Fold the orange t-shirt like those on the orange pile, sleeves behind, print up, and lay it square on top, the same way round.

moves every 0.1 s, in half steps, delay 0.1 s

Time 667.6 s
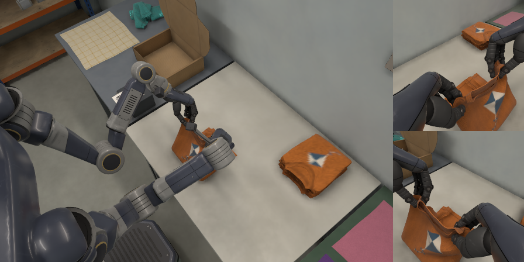C557 R494726381455588514556516581000t518547621i522560627m504555624r487549622l472551609e442715331 L475725406500588453405485471000t516456622i521442625m505443624r487446622l472444610e412715373

R528524516488500514500 L529524517488500514500
R525526517488500514500 L527526518490498515500t503479490i499515495m500505498
R523526515488502514500 L523526515490498515500t502483493i499512496m500503499
R522526514490502512500 L520526513491500513500t503479490i499515495m500505498
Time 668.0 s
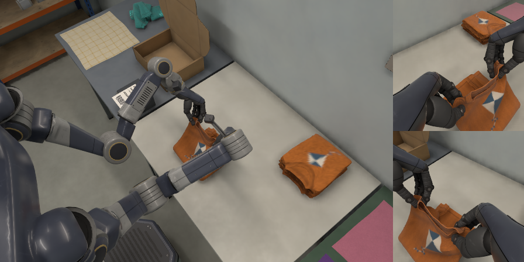C557 R500731385444583507553530579000t518547622i522560627m504555624r487549622l472551609e450709335 L482731410490583445408471473000t516456622i521442625m504443624r487446622l472444610e417709379

R521528512492500512500 L520526513492500512500t504474486i499518493m500507497r500501500l500501500
R518526509493500510500 L517526511493500510500t503480491i500515495m500505498
R514526507493500507500 L514526507494500508500t503482492i500514495
R512524508494500506500 L513526506494498508500r500501500
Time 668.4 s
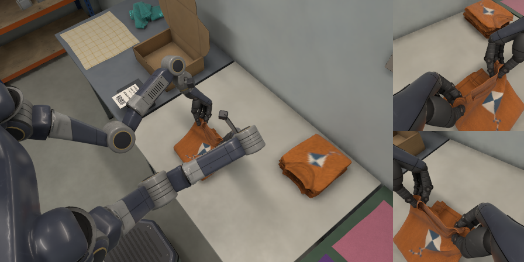C557 R504737388437578501550540577000t518547622i522560627m504555624r487549622l472551609e456705335 L486737413482578440411461476000t516456623i521442626m504443624r487447622l472445610e420704384

R510522507496502507500 L510522507496498507500t502483493i499513496l500501500
R508522503496502507500 L507520504497500505500
R506520502497500505500 L506518502497500505500i499513495
R504516501498500503500 L504518501r500501500
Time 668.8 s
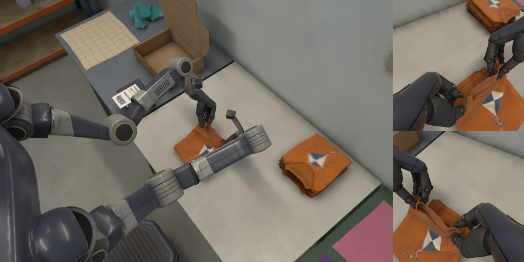C557 R506743389433574499548545575000t518547622i522560627m504555624r487549622l472551609e461702335 L488742414478574437414455477000t516456623i522443626m504444624r487448622l472446610e421701388

R503514499498500503500 L503516502499500502500
R503514499 L502514501498500503500i498513495
R503512499497500501500 L503512499
R500512500497500501500 L501512498499498502500
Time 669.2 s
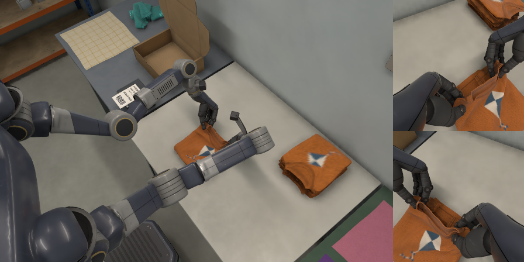C557 R507746389431572497547548574000t518547622i522560627m504555624r487549622l472551609e463700334 L489746414476573436415452478000t516456623i522442626m504444624r487448622l472446610e422700391

R500510500499500502500 L500510500499500502500
L498504499499500502500
R498500499
R498498499500500500500
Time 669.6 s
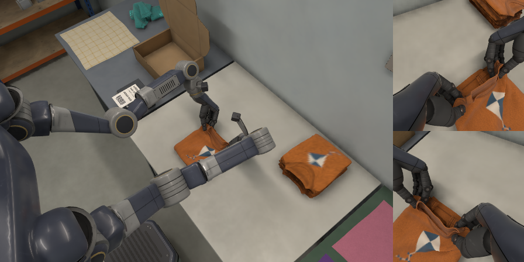C557 R508748389430572496547549574000t518546622i522560627m504555624r487549622l472551609e464699334 L490747414475572435416451478000t516456623i521442626m504444624r487448622l472446610e422699392

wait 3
R497498498
hold
L497498498
hold
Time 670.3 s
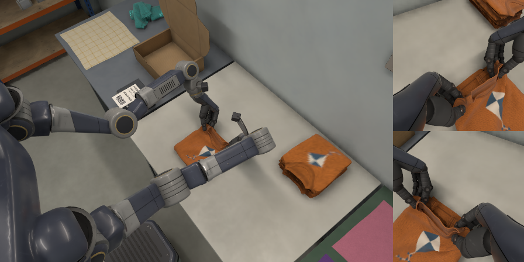C557 R508748389430572496546549574000t518546622i522560627m504555624r487549622l472551609e464699334 L490747414475572435416451478000t516456623i521442626m504444624r487448622l472446610e422699392

L497498498
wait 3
R498498499504500493500t504534478i497470486 L498498499504500493500m500504499
R499498502509500487500t501522488i498478491m500494497r500503500l500503500 L500498500509500487500t501491496i499509497m500502500r500497500l500498500
R496498502512500486500t499501499i499492496m500501499r500508500l500506500 L498498499511500483500t500503500i500502499m500499501r500494500l500494500
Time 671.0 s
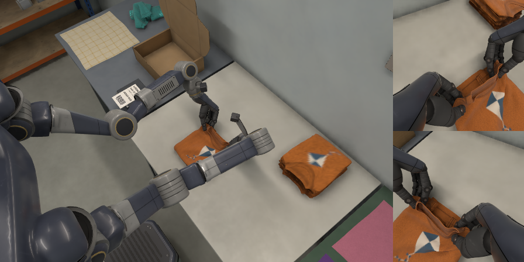C557 R508748390434575499549544575000t518546622i522560627m504555624r487550622l472552609e462702334 L490748414479575437413456477000t515456623i521442626m504444625r487448622l472446610e421702389

R496498502512500486500t497489503i499499499m500504501r500508500l500508500 L500496500511500483500t500510501i500498499m500497500r500492500l499493500
R499498502511500483500t497484503i498503499m500508501r500509500l501507500 L500498500512500486500t500512501i500495499m500494500r500492500l501494500
R499498504511500483500t497486502i499502499m500506501l500507500 L503498499512500486500i500496500m500496500r500496500l501496500
R498498503512500486500t499490500i499505499m500506500r500507500l500508500 L501498498510500485500t500507501i500495501m500495501r500495500l501494500
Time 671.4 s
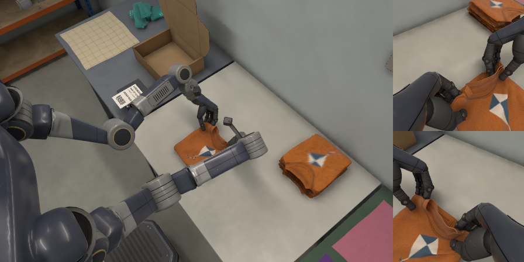C557 R509748391443582506553531579014t515532624i521561625m504562625r487560622l473561609e456707333 L491747415488582444409469473014t515467624i521439625m504439625r487439622l472438610e418707384

R499498502512500486500t500497500i500503500m500502500r500504500l500505500 L500496500511500483500t500505500i500496500m500496500r500495500l500494500
R499496502512500486500t501497500i500505500m500504500r500506500l500506500 L500496500511500483500t500504500i500495500m500495500r500494500l500494500
R498496503510500485500t501497500i500505500m500504500r500505500l500505500e477512499 L503498499512500486500i500497500
R498496503511500483500t500496500i500505500m500505500r500505500l500505500 L501496498512500486500t500504500i500496500m500496500r500496500l500496500
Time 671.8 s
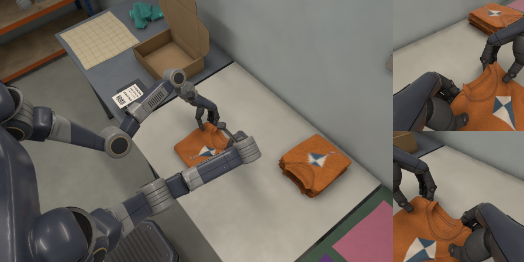C557 R509748392453587513556518581024t515527624i521566625m504566625r487567622l472569609e451711332 L492747415498587452406482471023t515472624i521434625m504434625r487433622l473431610e415711380

R499496504512500486500 L500496500510500485500
R504498505510500488500 L505498503509500487500
R508500506507500490500l500501500 L507500507507500490500
R510500507507500490500 L510500507507500490500
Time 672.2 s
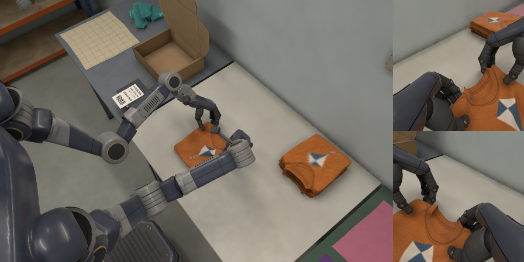C557 R511748393462590519557507582030t515525624i521569625m504569625r487570622l472571609e447714331 L494747416507590458405493471029t515475624i521431625m504431625r487430622l472429610e412714378

R512500508508500488500 L511500509508500488500
R511500509508500488500 L511500509508500488500
R511500509509500489500 L513500509508500488500
R512500510509500489500 L515500510509500489500e505496496
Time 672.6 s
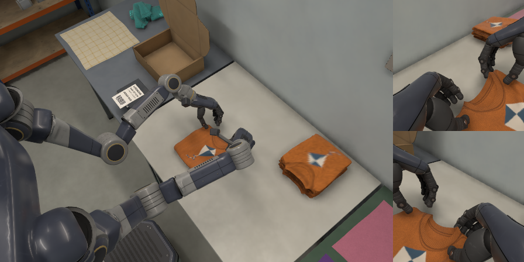C557 R514748396469592525557497582030t515525624i521569625m504569625r487570622l472572609e447715330 L497747419515592463404503471029t515475624i521431625m504431625r487430622l472428610e411715377

R515498510507500490500 L514498512508500491500
R515496510507500490500 L515496510507500490500
R515496510508500491500 L514496512507500490500
R512494510508500491500 L513494509507500490500
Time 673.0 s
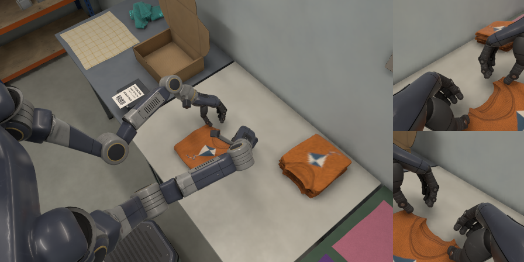C557 R518748399476592530557488582030t515525624i521569625m504569625r487570622l472572609e447715330 L501747422521592468405512471029t515475624i521431625m504431625r487430622l472428610e412714377

R512490510506500492500 L512490508506500492500
R512488508504500493500 L510488507504500493500
R510486507504500493500 L509484508504498493500
R507482504504502493500 L507482504504498493500
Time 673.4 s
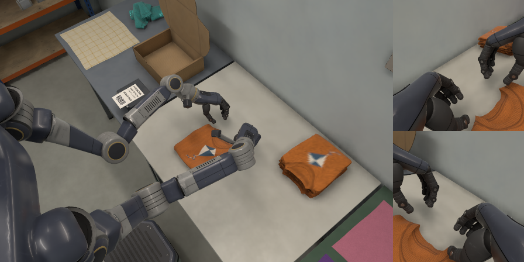C557 R521746401481592533556482581030t515525624i521569625m504569625r487570622l472572609e448714330 L504745424526592472406518471029t515475624i521431625m504431625r487430622l472428610e412714378

R502478504504500493500 L505478503504500493500
R501476503504500493500 L502476501506500494500
R502476501506500494500 L500476500504500493500
R500476500505500496500 L500478500503500495500
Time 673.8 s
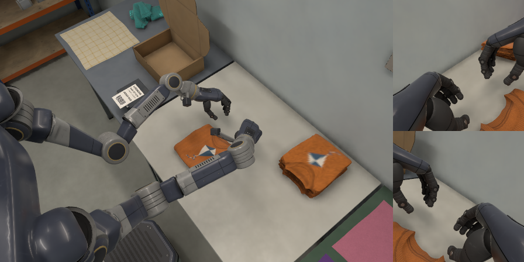C557 R522741402486592537555476580030t515525624i521569625m504569625r487570622l472572609e447714330 L505740425531592475407524472029t515475624i521431625m504431625r487430622l472428610e412714377

R498478499503500495500 L500480500503500495500
R498486499 L500486500
L498494499
hold
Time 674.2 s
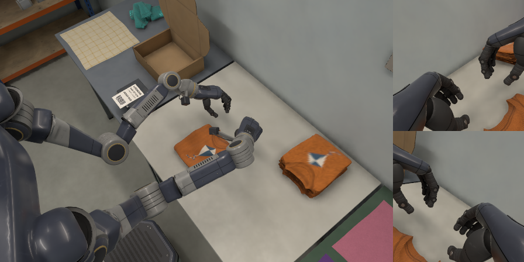C557 R522738402488592538555474580030t515525624i521569625m504569625r487570622l472572609e447714330 L505737425533591476408526472029t515475624i521431625m504431625r487430622l472428610e412714377

R498500499
hold
hold
hold
R497498498
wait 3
R493496496497502498500t500491500i500509500m500508500r500509500l500508500 L486494500503502499500t500509500i500491500m500491500r500491500l500491500
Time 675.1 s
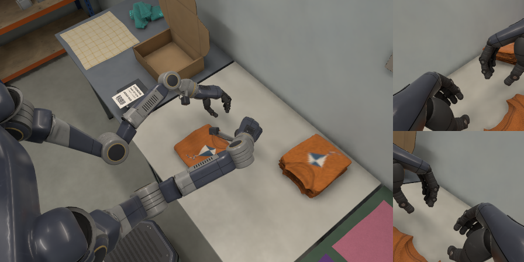C557 R522738402487592538555474580030t515525624i521569625m504569625r487570622l472572609e447714330 L505737425533591476408526472029t515475624i521431625m504431625r487430622l472428610e412714377

R486496493492504497500t500483500i500517500m500517500r500514500l500517500 L473490501506502499500t500510500i500490500m500490500r500490500l500490500
R481494492491506496500t500476500i500523500m500524500r500522500l500519499 L466488501507502500500
R482494491491508496500t500475500i500525500m500525500r500523500l501519495 L463488502507504500500
R481496492489508495500t500479498i500518499m500521499r500523499l501513495 L461488501508504498500i500499500
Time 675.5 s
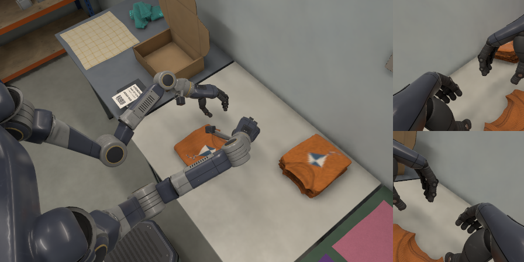C557 R519738400491594533557477579070t515505625i521590626m504590626r487588622l472591609e443716330 L500736426533592480407527475048t515485624i521422625m504421625r487421622l472419610e409717376

R481496492487508494500r500514499l500511494 L458486501510504499500
R477494492487508494500i500504499l499507496 L454486501510504499500
R476496489486508496500m500502500r500502500l499505497 L452488500510504499500
R478496490484508495500e480502506 L449488498510504499500
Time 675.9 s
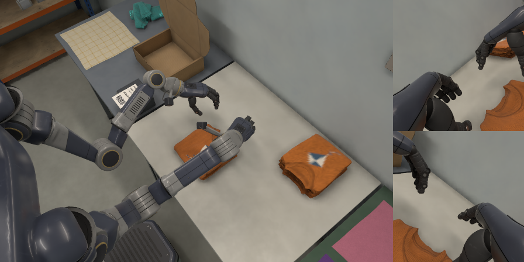C557 R515737398497597525561482577096t515489623i521602626m504606625r487606621l473601604e439718329 L490733427533593486407530480049t515485624i521421625m504421625r487421622l472419610e403721374

R477496492486510493500 L447488496512506500500
R474496492486510493500 L446490495513506499500
R474498492483510493500 L444490494513504499500e469516489
R476498493484514495500 L443492491513504499500
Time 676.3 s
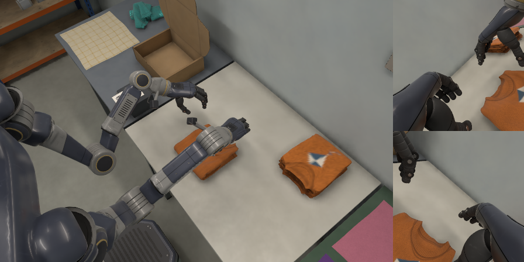C557 R510737396503599513566488574096t515488623i521604625m504607625r487607622l473601604e434719329 L479731426534594494406533486049t515485624i521421625m504421625r487420622l472419610e396726372

R477498492488518497500 L444494487513506499500
R476498493493522500500 L443498484511506498500
R474500495497524501500 L444498483509504497500
R474502495499526502500 L443500481506500494500
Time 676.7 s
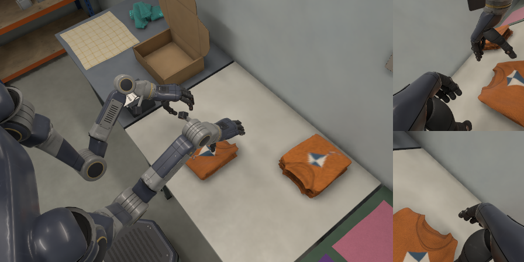C557 R505737395506600505577492564096t515488623i521604625m504607625r487607622l473602604e429720328 L466730424535594501407535493049t515485624i521421625m504421625r487420622l472419610e384730370

R474502495499528502500 L443502481502500489500
R476504496499528502500 L442502479500500488500
R475504498499526502500 L443504477500498488500
R475506498499526502500 L445506478500498488500
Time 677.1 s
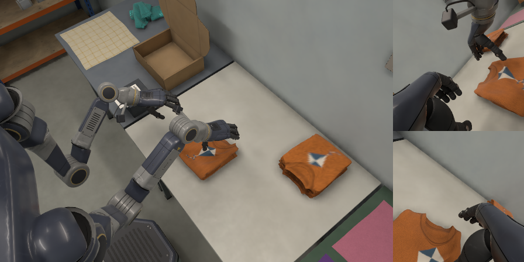C557 R500738394505600504588494546096t515488623i521604625m504607625r487607622l473602604e425721328 L454730420542591504410542493049t515485624i521421625m504421625r487420622l472419610e364733367

R475506498499528502500 L446506476500500488500
R477506499499526502500 L447508475500500488500
R478506500500526500500 L449510476500500488500
R479508498499526502500 L453510476499500490500e398466491
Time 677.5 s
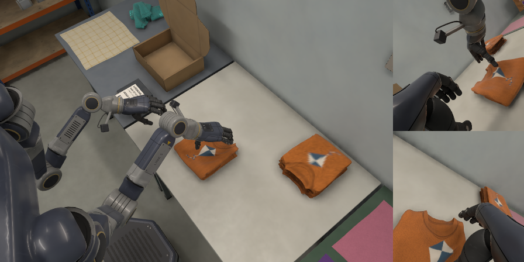C557 R495739394505600502596495527096t515488623i521604625m504607625r487607622l473602604e422720329 L442732415550586505414550493049t515485624i521421625m504421625r487420622l472419610e339730365

R481508500499524502500 L455508478501498491500e408460490
R482508498499522502500 L459510475501498491500
R482508498499522502500 L460510476501500491500
R487508498499522502500 L462510477500500493500
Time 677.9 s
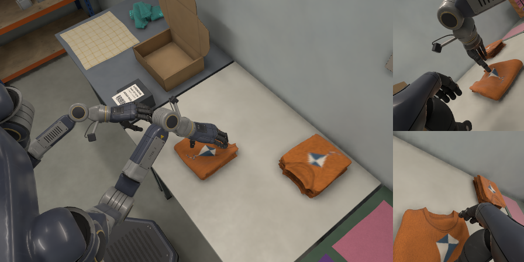C557 R491741394504600500600496509096t515488623i521604625m504607625r487607622l473602603e420719331 L433734410556582506418557492049t515485624i521421625m504421625r487420622l472419610e321720362

R488510497499520502500 L467510478500498493500
R488510497500518500500 L473510480500498493500
R491512496500514500500 L476508482502500494500
R492516497500512500500 L486504488
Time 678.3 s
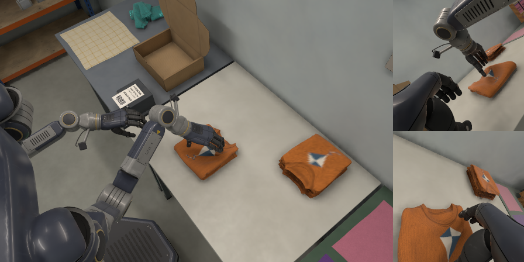C557 R488744394504600499600496494096t515488623i521604625m504607625r487607622l473602603e419718332 L426736406561579507421561491049t515485624i521421625m504421625r487420622l472419610e312713356

R493518496500512500500
R495518497500510500500 L499500497
R495516497500508500500
R497512498
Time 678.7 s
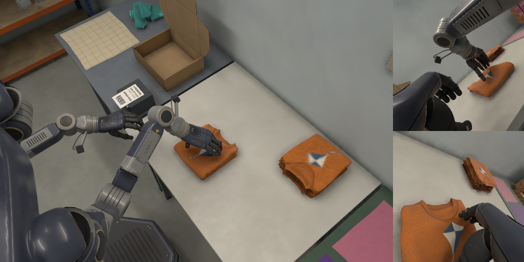C557 R487748394503600499599496486096t515488623i521604625m504607625r487607622l472602603e419717332 L425736405561579507422562492049t515485624i521421625m504421625r487420622l472419610e312712356

R499510497
R501510496
R499514497
R499516497
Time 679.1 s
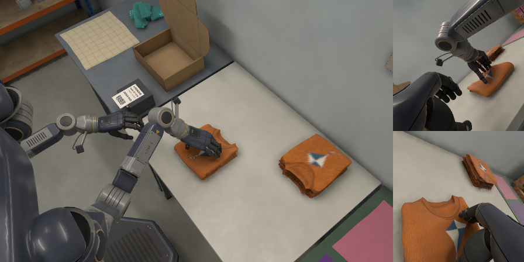C557 R486750394503600499599496485096t515488623i521604625m504607625r487607622l472603603e419718331 L425736405561579507422562492049t515485624i521421625m504421625r487420622l472419610e312712356

R499514497
R499514497
R499514497
R499512497
